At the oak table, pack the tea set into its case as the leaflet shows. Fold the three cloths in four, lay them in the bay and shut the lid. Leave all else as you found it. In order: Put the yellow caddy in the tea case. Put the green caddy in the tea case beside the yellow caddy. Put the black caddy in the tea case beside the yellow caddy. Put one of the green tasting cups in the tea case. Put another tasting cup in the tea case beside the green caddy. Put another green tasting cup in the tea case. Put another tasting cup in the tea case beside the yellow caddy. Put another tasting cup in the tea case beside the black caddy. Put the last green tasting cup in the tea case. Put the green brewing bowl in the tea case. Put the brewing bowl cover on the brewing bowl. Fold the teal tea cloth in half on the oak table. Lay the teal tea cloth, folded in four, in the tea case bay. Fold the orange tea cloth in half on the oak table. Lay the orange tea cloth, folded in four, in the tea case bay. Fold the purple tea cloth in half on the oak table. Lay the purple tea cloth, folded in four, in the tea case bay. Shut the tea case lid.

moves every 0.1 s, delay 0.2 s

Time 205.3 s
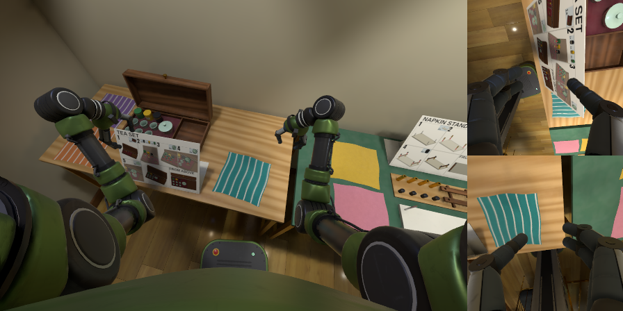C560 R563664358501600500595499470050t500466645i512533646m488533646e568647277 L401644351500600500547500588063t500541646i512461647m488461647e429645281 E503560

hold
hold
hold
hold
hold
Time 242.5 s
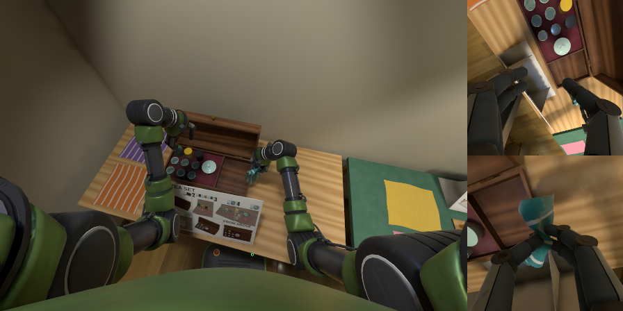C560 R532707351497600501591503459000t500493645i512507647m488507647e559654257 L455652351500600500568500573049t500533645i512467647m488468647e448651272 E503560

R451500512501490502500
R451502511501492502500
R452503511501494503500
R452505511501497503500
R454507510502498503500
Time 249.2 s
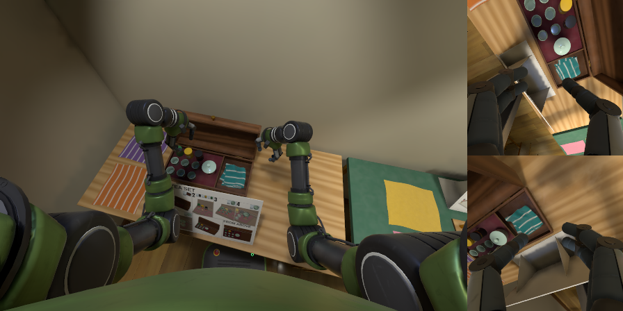C560 R541675354496600502576504435048t500467645i512532646m488532646e559653261 L455652351500600500568500573049t500533645i512467647m488468647e448651272 E503560

R508481498499506498500
hold
R502496499500502500500
hold
R500499499
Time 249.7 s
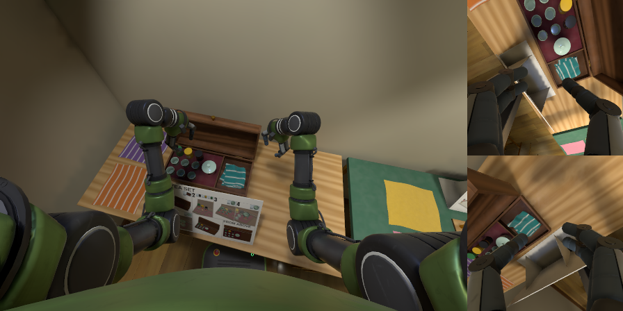C560 R545666354500600500568500426049t500466645i512532646m488533646e560652265 L455652351500600500568500573049t500533645i512467647m488468647e448651272 E503560

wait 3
L507501494500502500500
L515502488500504500500
L527504480500506500500
L535505474500508500500
L539505471500509500500
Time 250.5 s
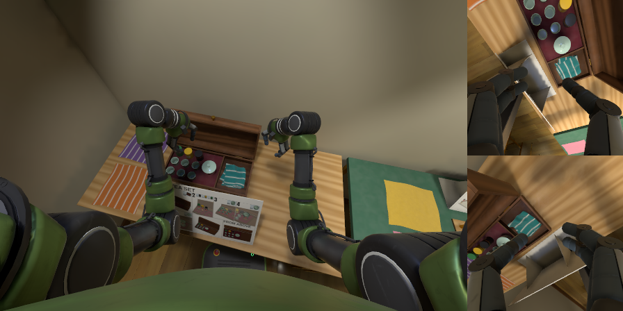C560 R545666354500600500567500426049t500466645i512532646m488533646e560652265 L457653350500600500569500572049t500533645i512467647m488468647e449652270 E503560

L540506470500509500500
L541506470500509500500
L541506470500509499500
L540506470500510499500
L539506470500509499500
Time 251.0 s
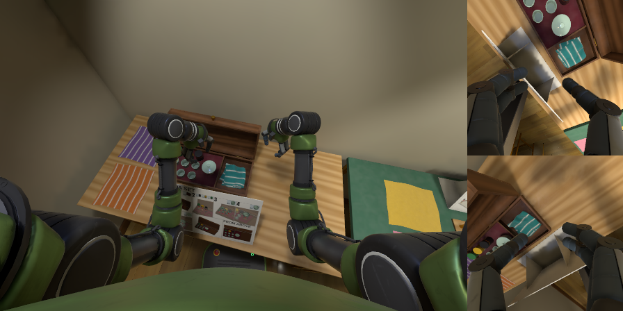C560 R545666354500600500567500426049t500466645i512532646m488533646e559652265 L474655338499600500578501563049t500533645i512467647m488468647e452654261 E503560

L535505473500508499500
L529504478500507499500
L521503484500505500500
L514502489499503500500
L507501494
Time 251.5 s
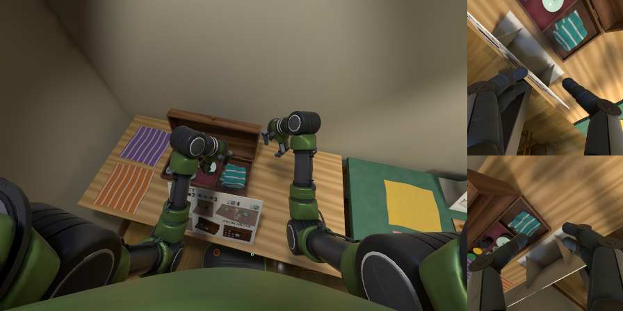C560 R545666354500600500567500426049t500466645i512532646m488533646e559652265 L490658327500600501586500552049t500533645i512467647m488468647e452655253 E503560

L503500497
hold
hold
hold
B500502500
B501506501
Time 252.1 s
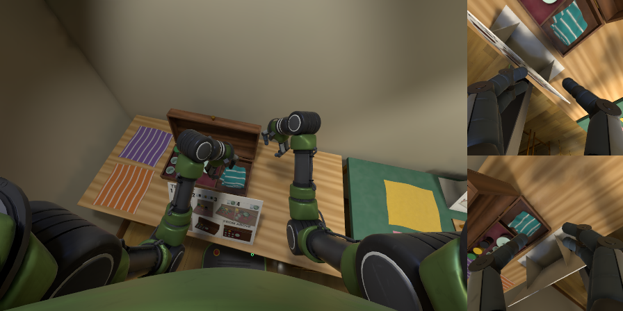C560 R545666354500600500567500426049t500466645i512532646m488533646e559652265 L494658324500600500587500549049t500533645i512467647m488468647e452655252 E503560

B502512502
B503519503
B503526504
B504533505
B505539506
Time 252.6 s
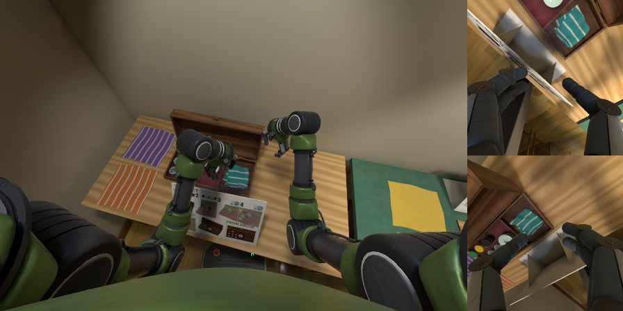C560 R544666354499600500567501426049t500466645i512532646m488533646e559652265 L493658324499600500587501549049t500533645i512467647m488468647e452655252 E503560

B506544507
B506549508
B507553508
B508558509
B508561510
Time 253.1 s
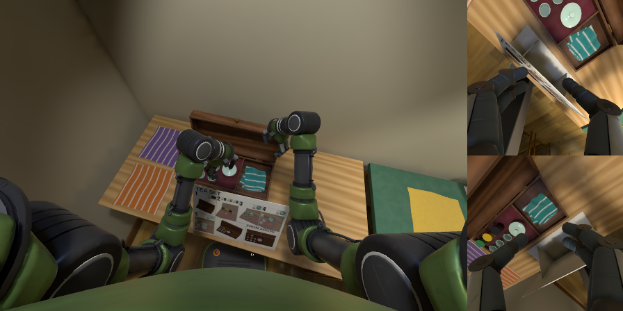C560 R545666354500600500567500426049t500466645i512532646m488533646e562652265 L494658324500600500587500549049t500533645i512467647m488468647e454655251 E503560

B508565510
B509567510
B509569511
B509570511
B509570511
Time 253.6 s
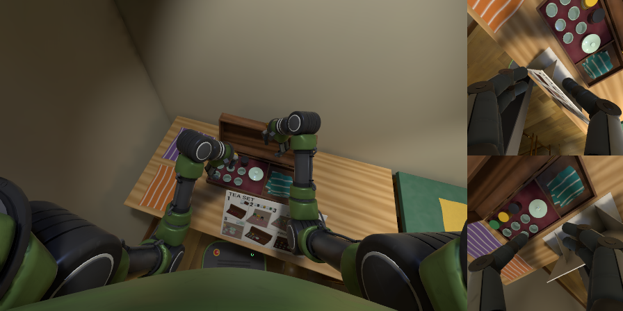C560 R545666354500600500567500426049t500466645i512532646m488533646e563652264 L494658324500600500587500549049t500533645i512467647m488468647e456655251 E503560

B509570511
B508569511
B508568510
B509566510
B509563510
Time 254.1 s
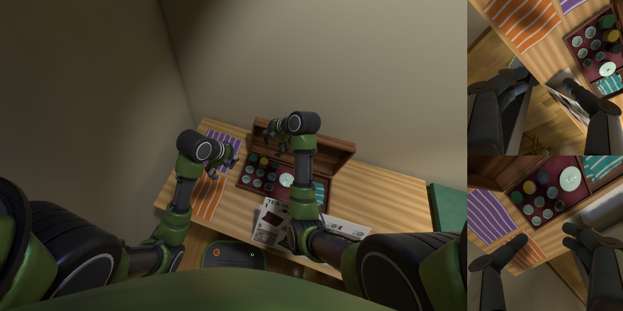C560 R545666354500600500567500426049t500466645i512532646m488533646e563652264 L494658324500600500587500549049t500533645i512467647m488468647e456655251 E503560

B508560510
B507556509
B506552508
B506546507
B505541506
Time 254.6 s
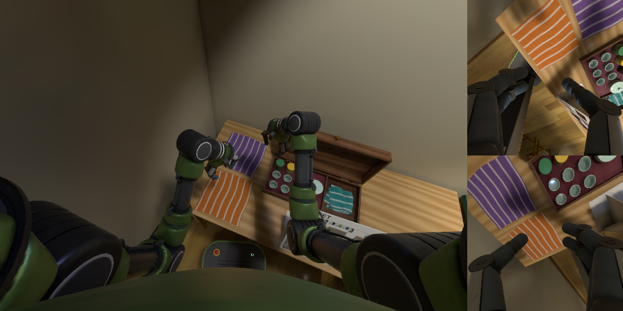C560 R545666354500600500567500426049t500466645i512532646m488533646e563652264 L494658324500600500587500549049t500533645i512467647m488468647e456655251 E503560

B505535506
B504529505
B503523504
B502517502
B501510501
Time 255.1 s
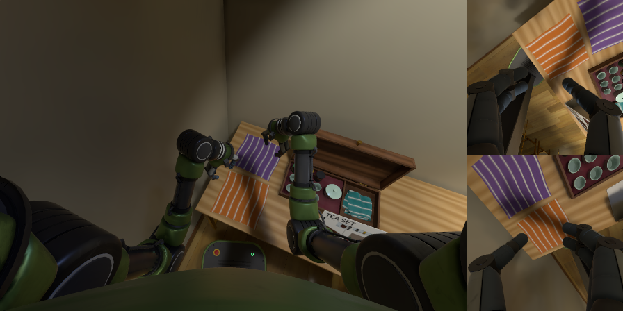C560 R546666354500600500567500426049t500466645i512532646m488533646e562652265 L494658324500600500587500549049t500533645i512467647m488468647e454655252 E503560

hold
hold
hold
hold
hold
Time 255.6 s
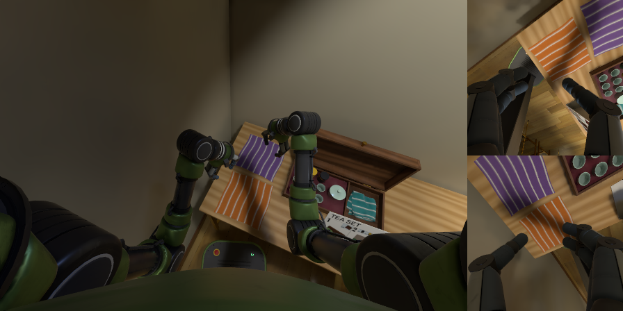C560 R545666354500600500567500426049t500466645i512532646m488533646e560652265 L494658324500600500587500549049t500533645i512467647m488468647e452655252 E503560

hold
hold
hold
hold
hold
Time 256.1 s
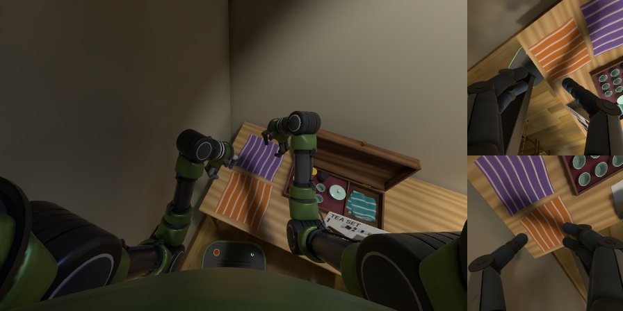C560 R545666354500600500567500426049t500466645i512532646m488533646e560652265 L494658324500600500587500549049t500533645i512467647m488468647e452655252 E503560

R498508498500498500500 L503508495500503500500
R495518497500496500500 L505519492500508500500
R490531495500493500500 L509533486500513500500
R487540494500491500500 L511543482500517500500
R486546493500490500500 L513549480500519500500
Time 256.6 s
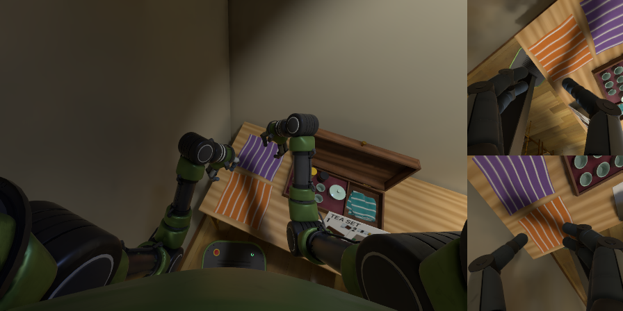C560 R544670354500600500569500428049t500466645i512532646m488533646e559652264 L495662323500600500590500545049t500533645i512467647m488468647e451655250 E503560

R486549493501489500500 L514550479500520499500
R486549494501489500500 L515551479500521499500
R486549494501489500500 L514551480500521499500
R486549494500489500500 L514551480500521500500
R487549494500490500500 L514551480500520500500
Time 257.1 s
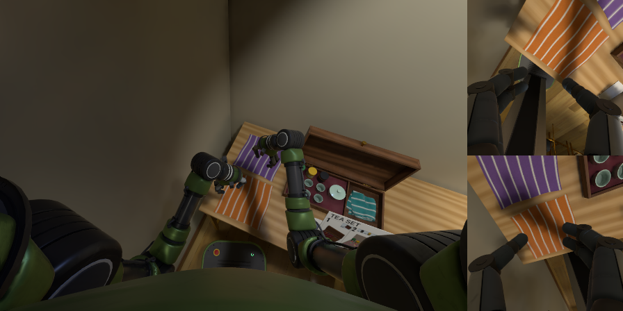C560 R538691352500600500580500440049t500466645i512532646m488533646e559654258 L501684315500600500599501516049t500534645i512467647m488468647e446655240 E503560

R489549495500491500500 L513553481500519500500
R491549495500492501500 L512554484500518499500
R493550496500493501500 L511555488500516499500
R494550497501494500500 L510556492500514499500
R494550497501494500500 L509557494500513499500
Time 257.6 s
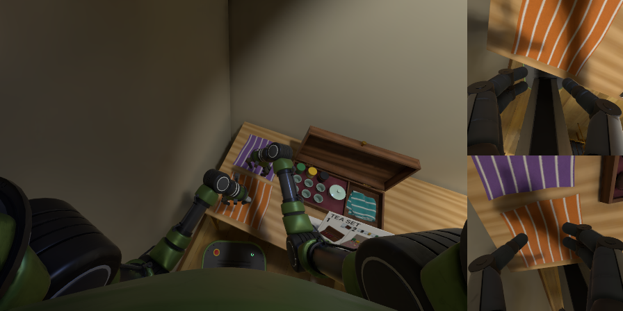C560 R533713350500600499588500452049t500466645i512532646m488533646e559654256 L507708307499600500599501486049t500534645i512467647m488468647e443654237 E503560

R494550497501494500500 L507558496500512500500
R494551497500495500500 L507558496501511500500
R495549497500495500500 L506556496501510500500
R497543497 L504550497500507499500
R499535498 L502541498500504499500
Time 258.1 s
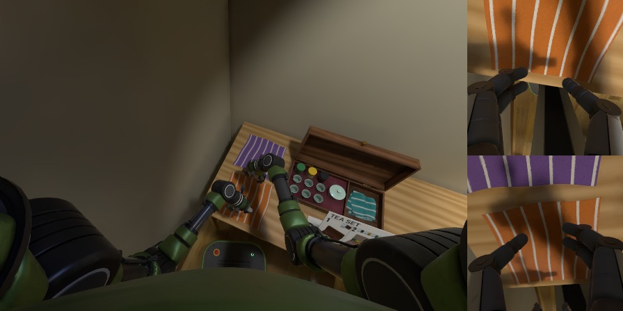C560 R530736349500600500592500460049t500466645i512532646m488533646e558653260 L511734305499600500595501468049t500534645i512467647m488468647e446655242 E503560

R499525498 L501529499
R499517499 L500520498
R500512499 L500513499
R500509499 L499510499
R500507500 L500507499
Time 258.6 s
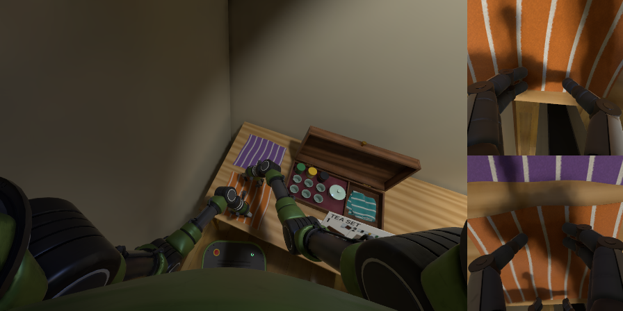C560 R530749348500600500593500462049t500466645i512532646m488533646e557652266 L512749304500600500593500463049t500534645i512467647m488468647e450655247 E503560

R500506499 L500506499
R500504499 L500504500
R500503499 L500503500
hold
hold
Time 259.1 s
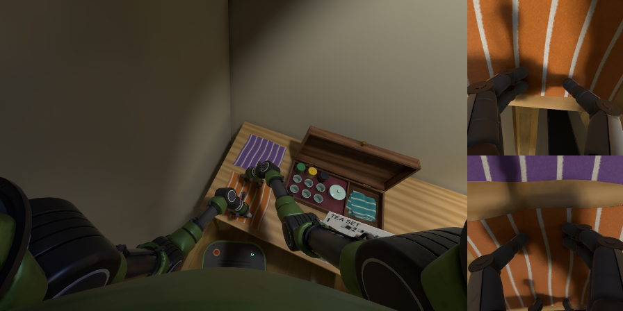C560 R530752348500600500593500462049t500466645i512532646m488533646e556651269 L512752304500600500593500463049t500534645i512468647m488468647e452655249 E503560

Lm500499500
hold
Ri500501501
Rm500500501
hold
Rt500504500i500497500m500496500 Lt500496500i500504500m500503500
Rt500505500i500495500m500495500 Lt500495500i500505500m500504500
Lt500495500
Rt500505500i500495500m500495500 Lt500495500i500505500m500504500
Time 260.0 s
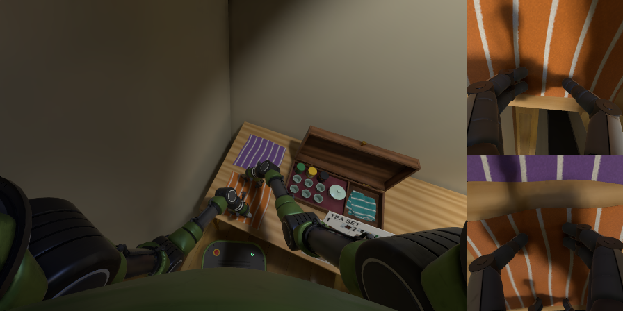C560 R530752349500600500592500462047t500468645i512532647m488532647e556651270 L512752305500600500593500463047t500532645i512468646m488468646e452655250 E503560

Rt500505500i500495500m500495500 Lt500495500i500505500m500504500
Rt500505500i500495500m500495500 Lt500495500m500504500
Rt500505500i500495500m500495500 Lt500495500i500505500m500504500
Rt500505500i500495500m500495500 Lt500495500i500505500m500504500
Rt500499500i500496500m500495500 L499501498t500495500m500504500
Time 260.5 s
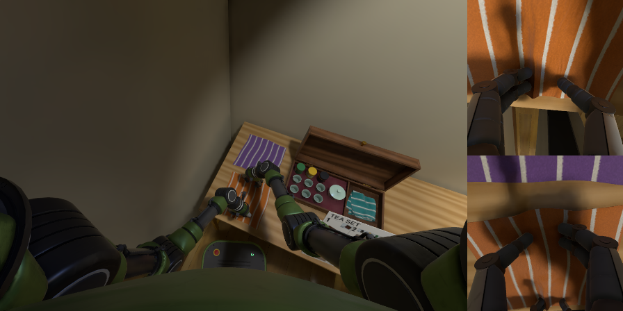C560 R530752349500600500593500462034t500475645i512525646m488526646e556651270 L512752305500600500593500463035t500525646i512474646m488473646e452655250 E503560

Ri500496500m500496500 Lt500495500i500504500m500504500
Ri500496500m500496500 Lt500495500i500504501m500504501
Ri500496500m500496500 Lt500495500i500504501m500504501
Ri500496500m500496500 Lt500495500i500505500m500504500
Ri500496500m500496500 Lt500495500i500506500m500505500
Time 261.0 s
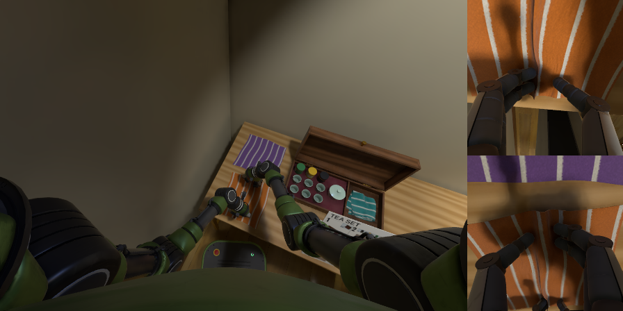C560 R530752349500600500593500462028t500475645i512520646m488520646e556651270 L512752305500600500593500463023t500519646i512479647m488479646e452655250 E503560

Ri500496500m500496500 Lt500495500i500506500m500505500
Lt500494500i500505500
Ri500496501m500496501 Lt500494500i500505500m500505500
Lt500494500i500506500m500505500
Ri500496500m500496500 Lt500494500m500506500
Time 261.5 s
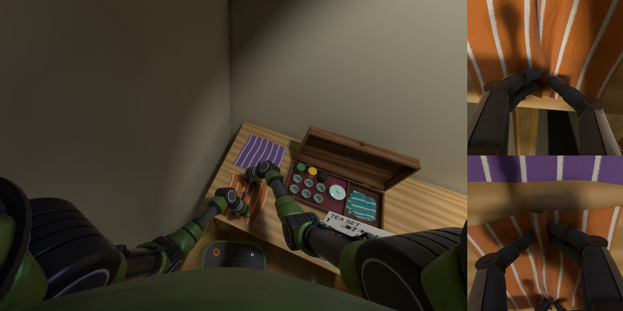C560 R530752349500600500593500462023t500475645i512515646m488515646e556651270 L512752305500600500593500463011t500512646i512485647m488483647e452655249 E503560

Ri500495500m500495500 Lt500494500i500506500m500506500
Ri500495500m500495500 Lt500494500i500506500m500505500
Lt500494499i500506499m500506499
Ri500496500m500496500 Lt500497499i500505499m500507499
Ri500496500m500496500 Li500503498
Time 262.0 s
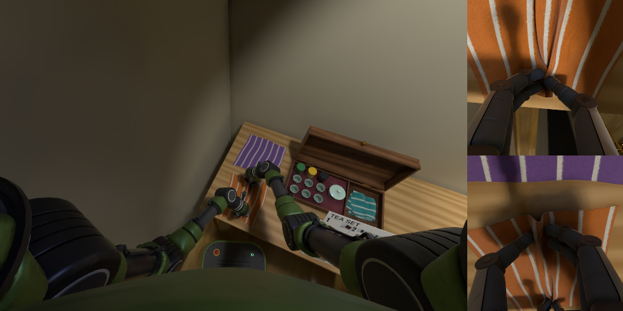C560 R530752349500600500593500462017t500475645i512508646m488509646e556651270 L512752305500600500593500463000t500507647i512490648m488489647e452655250 E503560

Ri500496500m500496500 Lm500507499
Ri500496500m500496500 Lt500496498m500502499
Ri500496500m500496500 Lt500487494i500511496m500509496
Rm500496500 Lt500477487i500518492m500516492
Rt500504499i500498499m500498499 Lt500471482i500523489m500521489
